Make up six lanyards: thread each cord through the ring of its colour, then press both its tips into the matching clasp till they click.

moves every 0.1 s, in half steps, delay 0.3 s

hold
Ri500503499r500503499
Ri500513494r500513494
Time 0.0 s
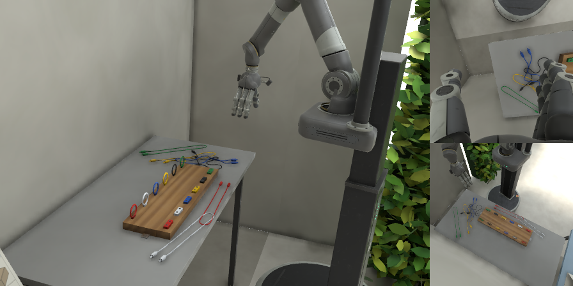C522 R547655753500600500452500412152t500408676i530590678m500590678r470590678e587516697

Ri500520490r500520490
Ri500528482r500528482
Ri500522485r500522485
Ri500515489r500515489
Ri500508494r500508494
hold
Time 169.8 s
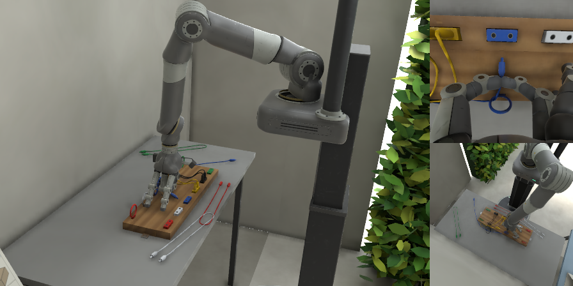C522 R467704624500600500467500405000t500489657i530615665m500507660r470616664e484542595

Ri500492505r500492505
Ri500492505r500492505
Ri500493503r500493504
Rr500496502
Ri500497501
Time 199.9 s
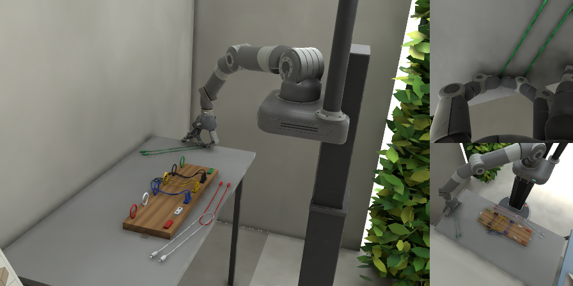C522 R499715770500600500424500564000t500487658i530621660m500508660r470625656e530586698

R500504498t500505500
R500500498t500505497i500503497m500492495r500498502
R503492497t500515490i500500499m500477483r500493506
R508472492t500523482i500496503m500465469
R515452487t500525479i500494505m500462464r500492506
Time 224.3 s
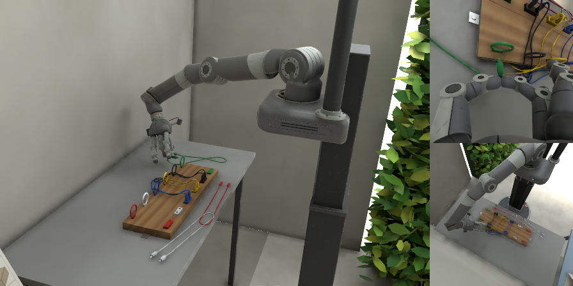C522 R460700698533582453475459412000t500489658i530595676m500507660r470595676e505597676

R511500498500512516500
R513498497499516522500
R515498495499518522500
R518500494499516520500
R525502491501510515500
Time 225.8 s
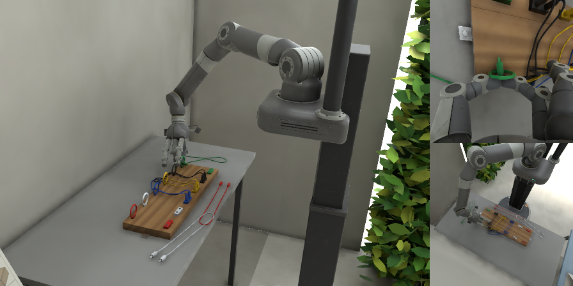C522 R471704694509590457469462413000t500489658i530595676m500507660r470595676e521566693

Rt500490501i500520487m500513500r500521486
Rt500489501i500515488m500515501r500514489
Rt500493501i500510492m500509502r500505495
Rt500497500m500503500r500509492
Rm500499500
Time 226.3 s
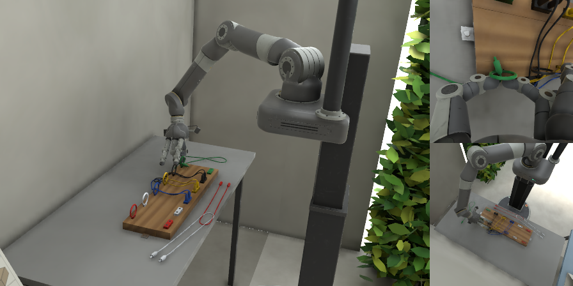C522 R471704695510591461469465412009t500482658i530617663m500514659r470618663e519564691

Rt500501500
R500502498r500504496
hold
R500500500
Rr500504496
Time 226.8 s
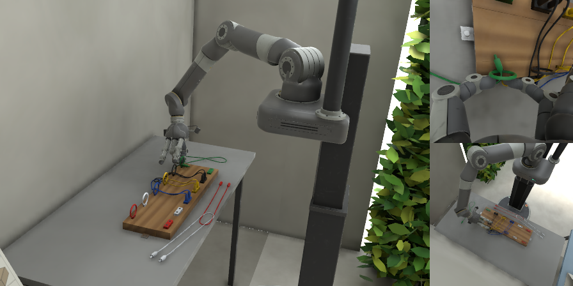C522 R471704694510591461469465412018t500478658i530625657m500520660r470623658e519564691

hold
hold
R498494500502500500500
R498486500504500501500
R498474500510502502500r500504496
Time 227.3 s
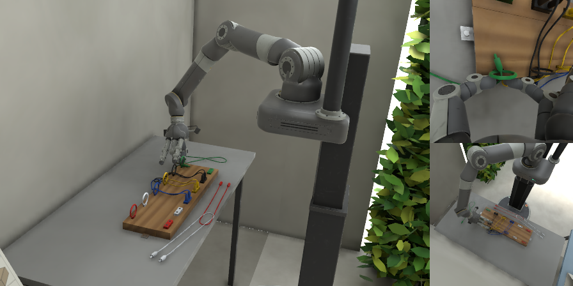C522 R471705694510591461469465412017t500478658i530625657m500519660r470622659e519565691

R496468499518502504500
R496466499525504506500
R500468498527504508500
R514474493523502507500
R529482488515502506500
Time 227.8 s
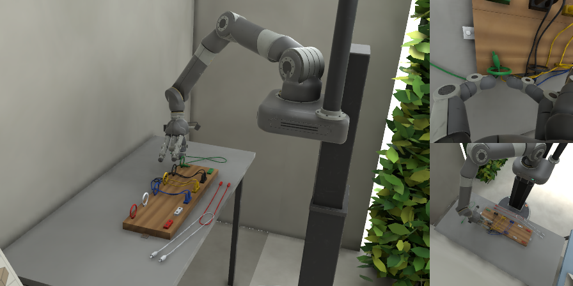C522 R471700695508594468468472409017t500478658i530625657m500519660r470622659e519556690

R538498488511500505500
R535510490509496504500
R522518493509496506500
R507518497509496506500
hold
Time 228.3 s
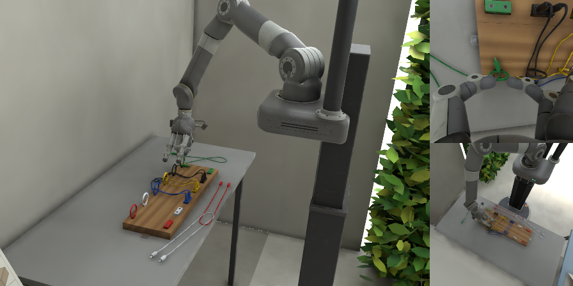C522 R477695693501599487468488406017t500478658i530625657m500519660r470622659e519539684

R500504500
hold
hold
R500506500502500500500
R500516502
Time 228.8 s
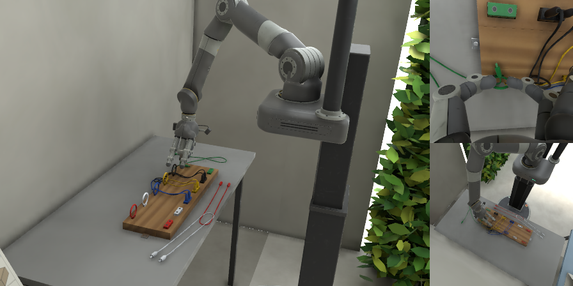C522 R478698692498600492470492405017t500478658i530625657m500519660r470622659e517539682

R501528502504500501500
R501536504504500499500
R502534500
R500524500502500500500
R500514500
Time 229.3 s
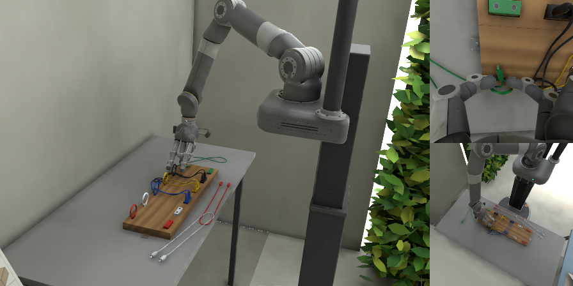C522 R479703693498600494470493405017t500478658i530625657m500519660r470622659e515541682

R500508500
hold
R500504500
hold
Rt500504501m500495500r500503497
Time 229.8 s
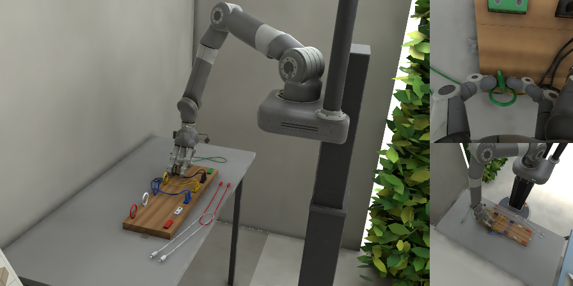C522 R479707693498600495470495405017t500479657i530625657m500519660r470622659e513546682

hold
Rm500495500
Rt500503501m500497500r500503497
Rt500499500i500499501m500497499
Rt500503498i500496504m500493496r500500499
Rt500506496i500493506m500488492r500496503
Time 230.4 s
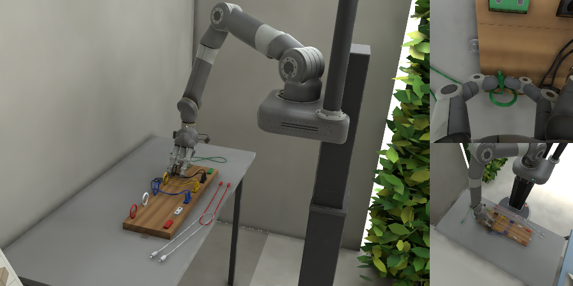C522 R479708693498600495470495405009t500482657i530625657m500515660r470621660e513546682

Ri500491507m500488493r500493505
Rt500508497i500490508m500488494r500494505
Rt500507497i500493505r500496503
R502500499498502500500t500508497r500497502
R500496500494500501500i500497502m500488495r500496502
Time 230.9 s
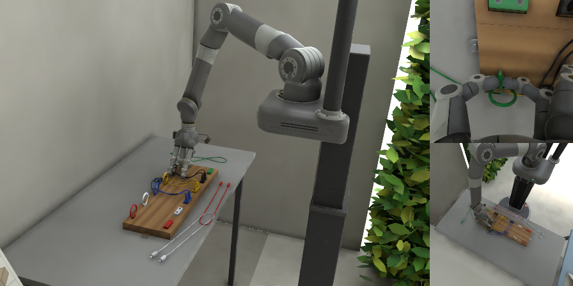C522 R479708693498600495470495405005t500483656i530614666m500512658r470613667e513547682

R502492500485500505500i500496503m500489495r500497502
R502484500475500509500t500507497i500495503r500496503
R502478500471500510500t500506497i500497502m500492496r500494504
R500476500469500511500t500504498m500494497r500497502
R501478496469500511500t500503499i500499501m500495498r500501499
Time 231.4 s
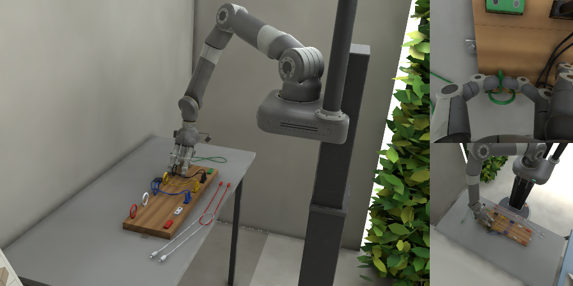C522 R479706692496599486470486406004t500484657i530608670m500511659r470609670e518547687

R509480496473500508500t500502499i500501499m500496499
R522486493480500506500i500504497m500497499r500503498
R536494488t500502499i500507495m500498499r500502498
R541502485501500496500i500510493r500503498
R538510488511498488500t500501500i500511492m500498499r500504497
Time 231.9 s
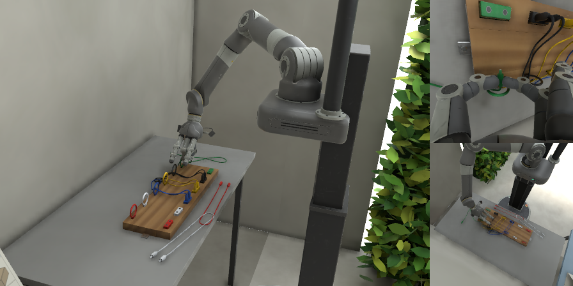C522 R480701691488592463473461412005t500484658i530606672m500512660r470606671e540555701

R531520489517494481500i500510493m500498499r500505497
R529526490520494478500i500509493r500505496e416472456
R523522491519496480500i500508494r500505496e416480454
R515514495516498485500i500506495m500499499r500505496
R511508498510498492500t500501500i500502498m500499500r500502499
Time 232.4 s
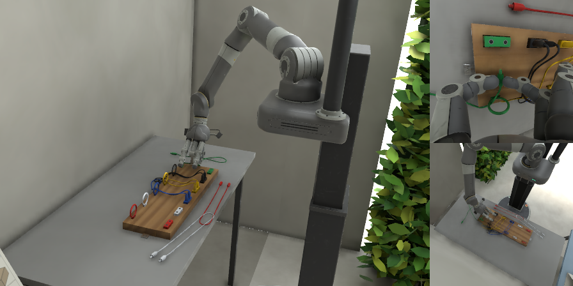C522 R490703688497594467472468410006t500483658i530613667m500512660r470612667e539551700

R504504499t500500499i500497502m500499500r500498502
R500500500500500498500t500498500m500501500r500496503
Rt500497500m500503500
Rt500495500m500504500
Ri500507495m500506500r500503498
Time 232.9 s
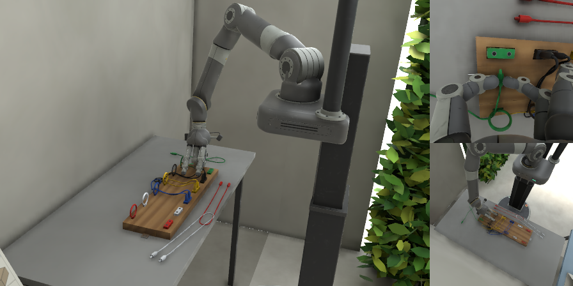C522 R494706687506597476471479407006t500483658i530613667m500513661r470615665e526548692

Ri500506496r500508494
Rt500499500i500512491r500509493
Ri500510492r500508493
Ri500506495
Ri500505496r500503497
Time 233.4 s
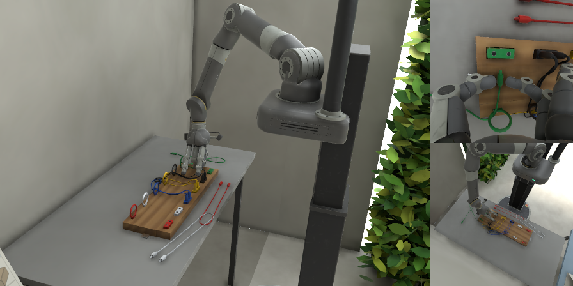C522 R494706687507597476470479407017t500478658i530615665m500518660r470617663e525548692

Rr500502498
R500498500
R500492500i500502498
R496486501504500501500
R489482502509500504500i500503497
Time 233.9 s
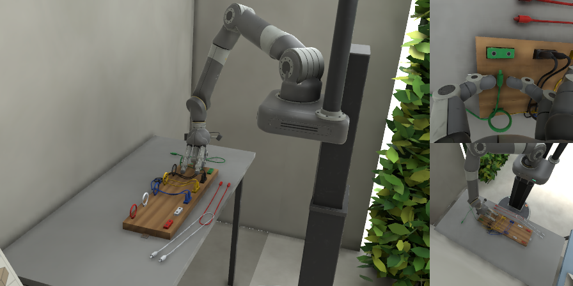C522 R494706687507597476470479407018t500478658i530623659m500519660r470624657e525548692

R483482504515502508500
R476484507520502509500
R478488507520502509500
R481490504517502506500
R489494504509500504500
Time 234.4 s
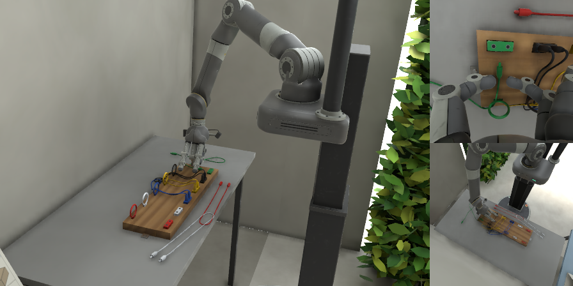C522 R491702688502599485470486406018t500478658i530622659m500519660r470624657e523543688

hold
R501500502502500500500
hold
hold
R502504499494500501500
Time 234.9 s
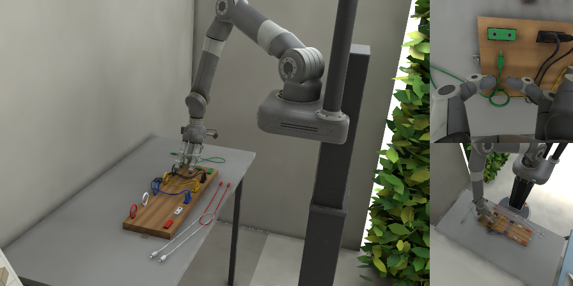C522 R487701690498600495470494405018t500478658i530622659m500519660r470624657e517538681

R504510499487500503500
R504518501483500504500
R502522499482500506500
R500522498488500505500
R500520500t500505500i500502498m500495500
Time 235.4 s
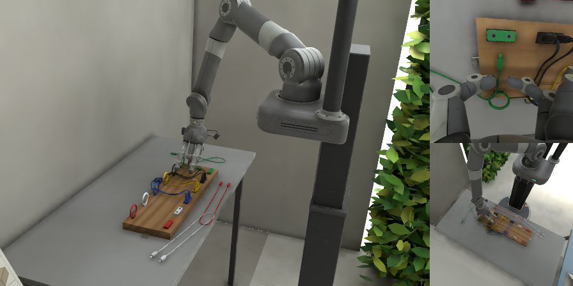C522 R488702689497599489470489405018t500478658i530622659m500519660r470624657e520539685

R500514500498500500500
R500510498t500505500m500495500
Rt500504500i500503497m500494500
Rm500495499
Rt500503500m500494499
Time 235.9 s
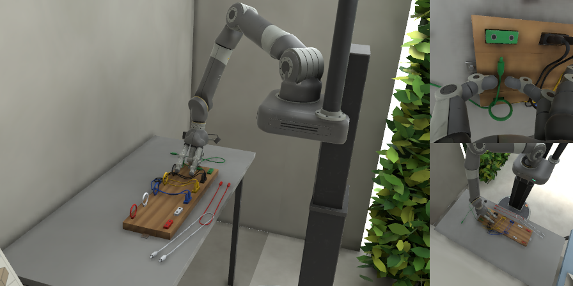C522 R488707689495598482470481406010t500482658i530621660m500515660r470624657e528547693

Rt500503501m500495500
Rt500504500
Rt500504500
Rt500504501m500495500
Rt500504500
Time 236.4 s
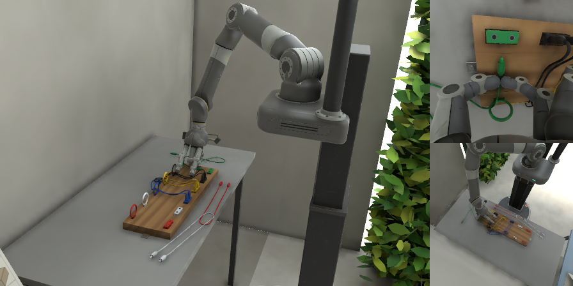C522 R488707689495598482470481406000t500486657i530621660m500508660r470624657e527548693

Rt500501500m500498499
Rt500509494i500502498m500484489r500497503
R500500498t500518487i500499501m500470476r500493506
R500492498t500525481i500495504m500462465r500493506
R500480500i500493506r500492506
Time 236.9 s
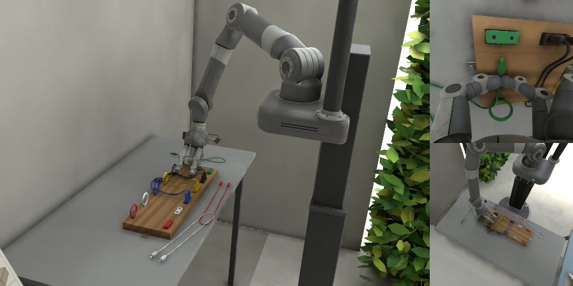C522 R488707689495598482470481406000t500488658i530621660m500507662r470624657e528548693

R500472500i500492506r500492506
R500474498i500493505m500462465r500492506
R500478500i500495503r500492505
R500488500r500492505
Ri500501499r500492505
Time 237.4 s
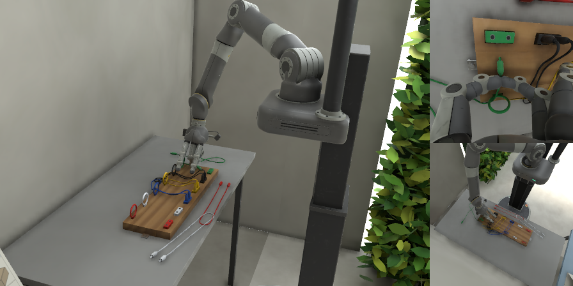C522 R488704689495598482470481406000t500489658i530614666m500507661r470615665e529544692

Rr500492505
Rr500492504
Rr500495502
Rr500497501
Rr500496501
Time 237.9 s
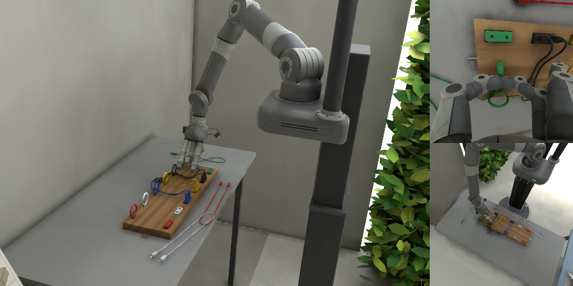C522 R488701689495598482470481406000t500489658i530603673m500507661r470602673e530542692

hold
R500496498
R503492497
R505486495504494501500
R508478492506484501500
R514476485509474504500
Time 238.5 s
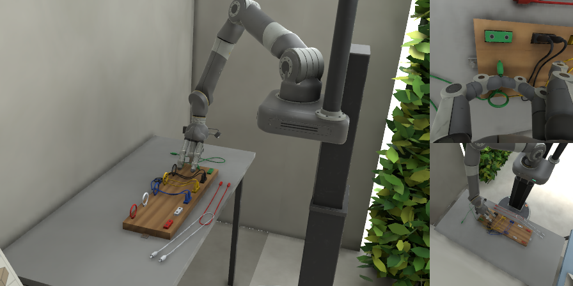C522 R488700689495598482470481406000t500489658i530603673m500507661r470594676e530542692

R519478480515462508500
R522484476519454508500
R522490474518452510500
R522496474514460510500
R524500477509472506500
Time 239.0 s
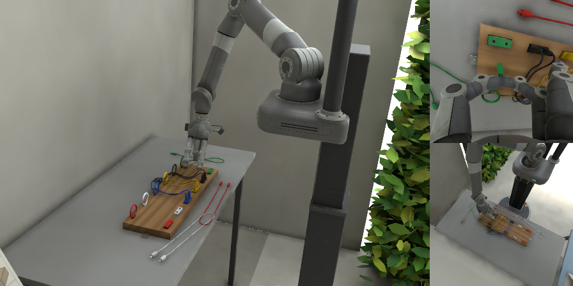C522 R491695686494599488490488401000t500489658i530603673m500507661r470594676e528534687

R519502482505482505500
R513504487
R508504492500498500500
hold
hold
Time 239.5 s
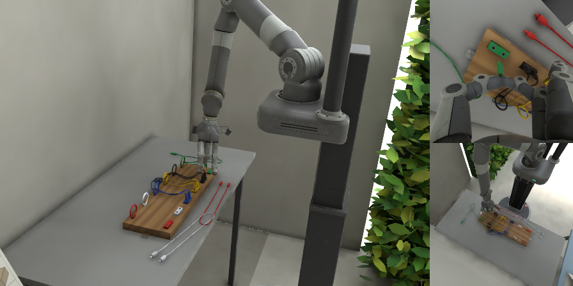C522 R497694680489599497522499403000t500489658i530603673m500507661r470594676e520528678

hold
hold
hold
hold
R499500498
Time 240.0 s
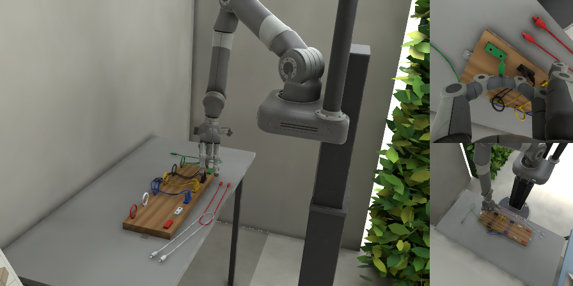C522 R498695678488599497525500403000t500489658i530603673m500507661r470594676e519528677

hold
R500500500
hold
hold
hold
hold
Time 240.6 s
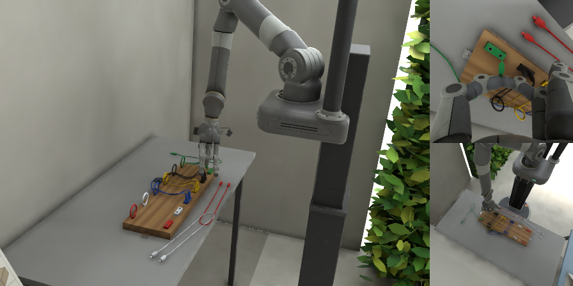C522 R498695678488599497524500403000t500489658i530603673m500507661r470594676e519528677

hold
R506502501
R509504504
R513506507
R515506508
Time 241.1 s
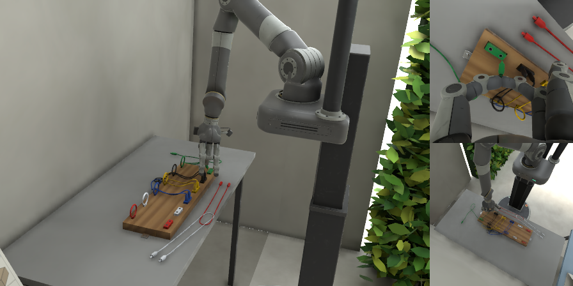C522 R498695678488599497524500403000t500489658i530603673m500507661r470594676e519528677

R509506506
R501506502
R496506499
R494508499
R494508499
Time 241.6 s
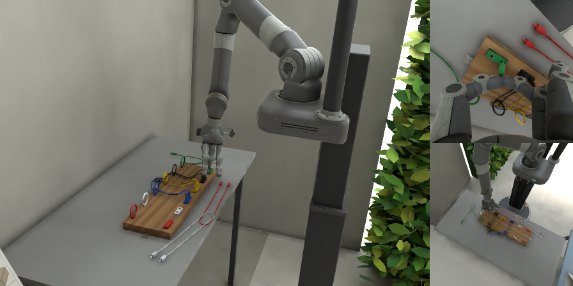C522 R501696680488599497524500403000t500489658i530603673m500507661r470594676e520529679

R494506499501500502500
R496504499498500510500
R500506498495500519500i500505497
R504504501494500527500e568520559
R506504501491500529500
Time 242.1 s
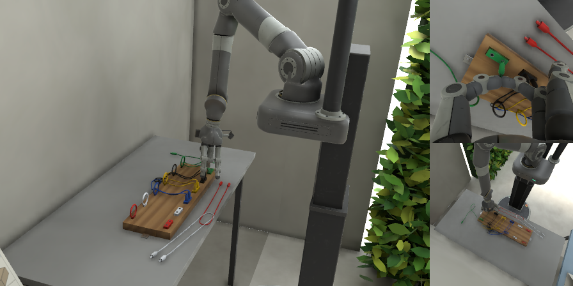C522 R499698680488599497524500403000t500489658i530603673m500507661r470594676e518531678

R506506501491500531500
R508506502492500533500
R510504500492500533500
R516504502491500531500
R518504504491500531500
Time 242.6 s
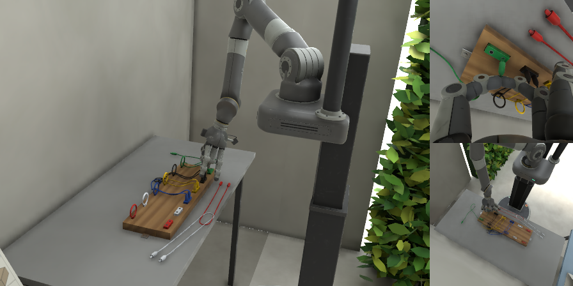C522 R499699680465593491525500403000t500489658i530608671m500507661r470594676e536536693

R519504505490500533500
R520506503490500533500
R520510503491502531500
R518512502492502527500
R514514501493500521500
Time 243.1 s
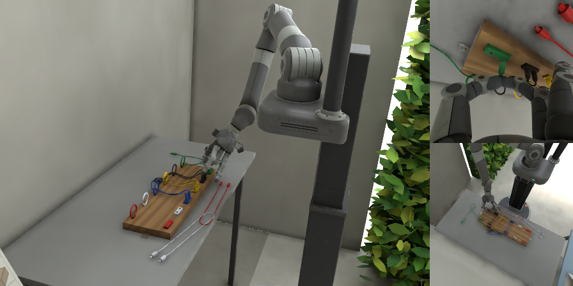C522 R500698680442580486525501403000t500489658i530608670m500507661r470594676e567549706

R510514500495500511500
Re520518501
hold
R506512499
hold
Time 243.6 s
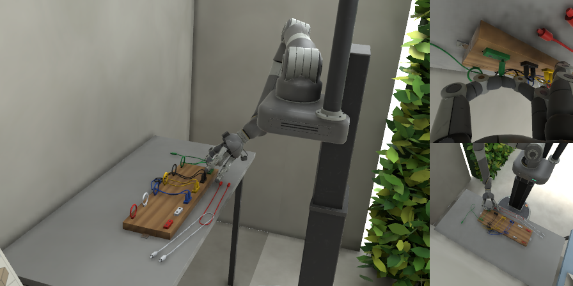C522 R502697680424562481525501403000t500489657i530608670m500507661r470594676e584561708

hold
R506514499
R508516500
R508522500
R508530502
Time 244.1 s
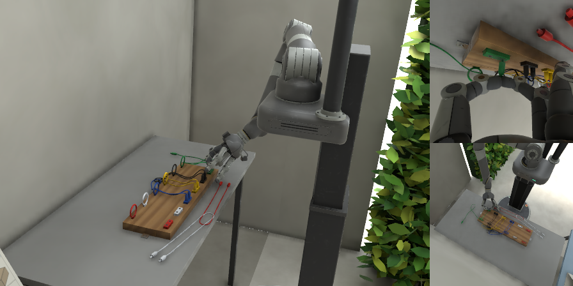C522 R502697680424561481525501403000t500489657i530608670m500507661r470594676e585562708

R506532501
R504530501m500462466
hold
R501528502m500462467
R500518502
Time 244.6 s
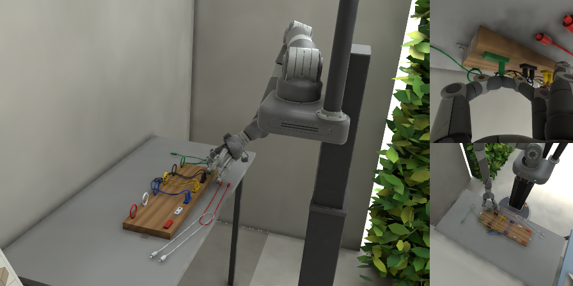C522 R503699680423561481525501403000t500490657i530608670m500507660r470594676e586563708

R500508500
R498498500
R498490500m500462466
R498490500500500502500
Rt500522484i500499501m500465470r500498501
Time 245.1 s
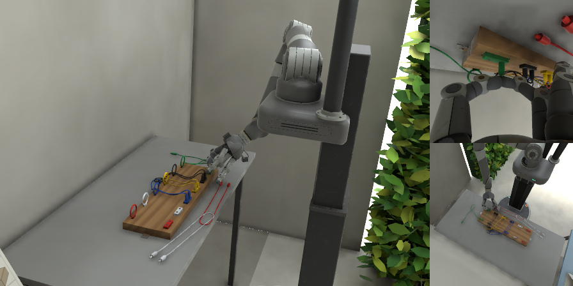C522 R503698680424562481525500403000t500490657i530608670m500507660r470594676e585562708

Rt500519487m500469475
Rt500518487m500469476r500499501
Rt500519487m500469475
Rt500520486m500468474r500501500
Rm500467473
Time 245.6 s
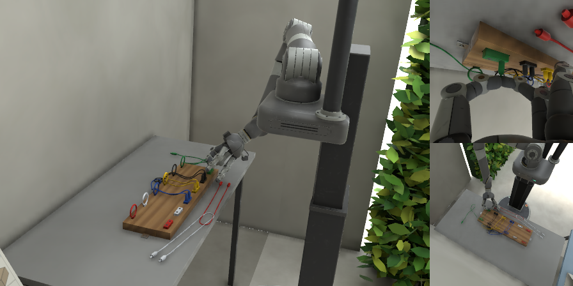C522 R503697680424562481525500403000t500489658i530607671m500507661r470593676e586561707

Rt500521485i500501499m500467472
Rm500466471
Rt500521484i500499500m500466470
Rt500522484i500497502m500465470
Rt500522483i500495503m500465469
Rm500464468
